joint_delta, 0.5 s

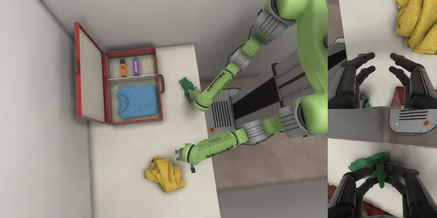R joints -41 -23 58 65 102 146 62, 365 -46 22, 4 -36 -93, -8 93 -37, 6, tips 18 -14 143, 18 8 141, -18 10 142, -18 -11 142. L joints 13 -30 88 49 128 137 -59, 454 282 111, 0 0 -100, 100 9 0, 33, tips 18 25 147, 18 -25 147, -18 -25 147, -18 25 147. Torso joints 738. Base. Camera 565 253 1257, -2 -19 -98, -99 11 -1

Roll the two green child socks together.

R545469484579578466496494t500513497i500486495m500484494r500517494 L500500500500500500500501t500499500i500501500m500501500r500500500 B500500500
